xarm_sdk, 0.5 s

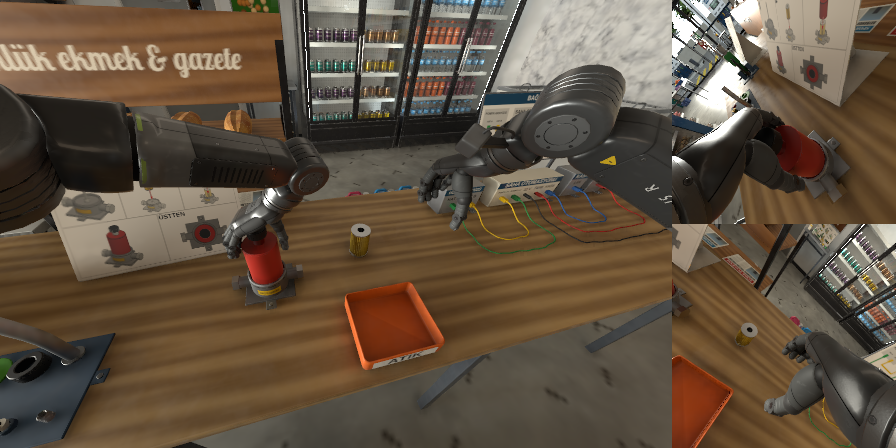R 508 -255 244, 0 0 -100, 98 21 0, 77, tips 15 1 124, 21 93 125, 4 93 125, -12 94 122, -27 95 107. L 542 107 141, 0 1 -100, -8 -100 -1, 86, tips 16 3 125, 21 -100 125, 4 -98 125, -12 -96 122, -28 -96 106. Base. Camera 178 -12 499, 76 -9 -64, -11 -99 2
right.set_servo_cartesian([508.0, -254.7, 244.0, -179.8, 0.0, 102.1])
right.set_gripper_position(682)
right.move_thumb(15.2, 1.0, 124.3)
right.move_index(21.0, 92.8, 125.4)
right.move_middle(4.0, 93.3, 125.3)
right.move_ring(-12.4, 93.7, 121.7)
right.move_little(-27.2, 94.6, 107.0)
left.set_servo_cartesian([542.5, 106.7, 140.6, -179.7, 0.2, -4.6])
left.set_gripper_position(765)
left.move_thumb(15.5, 2.5, 124.7)
left.move_index(20.9, -99.8, 125.1)
left.move_middle(3.5, -97.8, 125.4)
left.move_ring(-12.4, -95.8, 121.8)
left.move_little(-28.0, -95.8, 106.5)
base.move(0.0, 0.0, 0.0)

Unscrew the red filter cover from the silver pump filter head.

right.set_servo_cartesian([507.7, -254.2, 244.8, -179.8, 0.0, 102.1])
right.set_gripper_position(681)
right.move_index(21.0, 92.3, 125.5)
right.move_middle(4.0, 93.2, 125.3)
right.move_ring(-12.5, 93.3, 121.7)
right.move_little(-27.2, 94.9, 107.6)
left.set_servo_cartesian([538.6, 105.3, 141.3, -180.2, 0.2, -68.6])
left.set_gripper_position(744)
left.move_thumb(15.2, 2.7, 124.7)
left.move_index(20.9, -95.8, 125.1)
left.move_middle(4.1, -95.9, 125.4)
left.move_ring(-12.4, -96.1, 121.7)
left.move_little(-27.4, -97.2, 106.4)
